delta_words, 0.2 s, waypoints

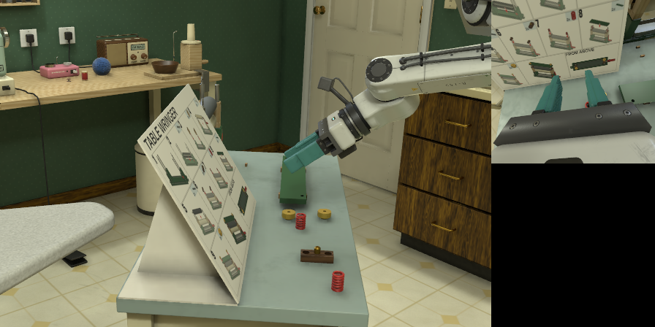R 98 364 1098, -80 60 7, 8 0 100, 42. Base. Camera 517, 1 32 95, 100 -2 0

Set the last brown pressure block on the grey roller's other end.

R right 49 down 49 near 74 tipaway 0 B500500500
